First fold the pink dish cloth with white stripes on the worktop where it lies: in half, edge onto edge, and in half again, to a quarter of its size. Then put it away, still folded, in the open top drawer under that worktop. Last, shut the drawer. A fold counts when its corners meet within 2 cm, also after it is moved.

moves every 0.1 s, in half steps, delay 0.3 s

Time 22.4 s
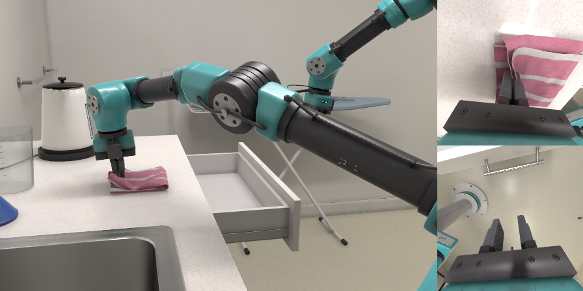C515 R573577581487599498481500598030 L438593513508599512598490518002

hold
L496500499
L492500497502500502500
L490502497504500503500
L490498497503500506515
hold
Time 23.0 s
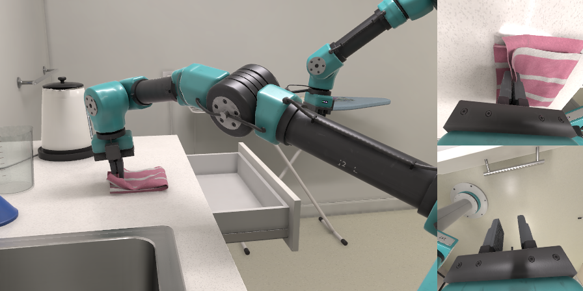C515 R573577581487599498481500598030 L438594513508599513598489517002

L498496500500500500529
L500496500
L500494500
L498490500
L496486500500500500508
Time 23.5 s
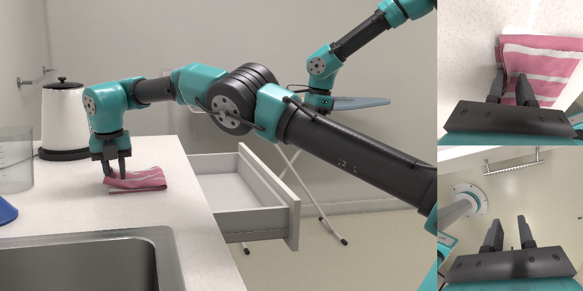C515 R573577581487599498481500598030 L436593512506599515598492517030

L496476499500498500500
L496468497500492500507
L498466498498480500500
L504472500496466499505
L514484500494450497500
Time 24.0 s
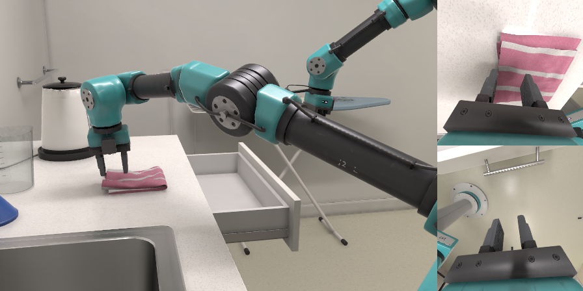C515 R573577581487599498481500598030 L435589512506599515598492519049

L522494499492434497504
L528500499492426497500
L528502499492426497505
L528504499490424497500
L528504500490424497504
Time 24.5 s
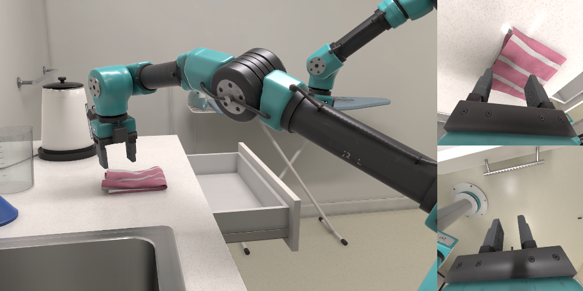C515 R573577581487599498481500598030 L438584512502599511580492560060

L526502501492430497500
L522502499494442499500
L514502500494458499500
L508502499496474499500
L504502500500488500500
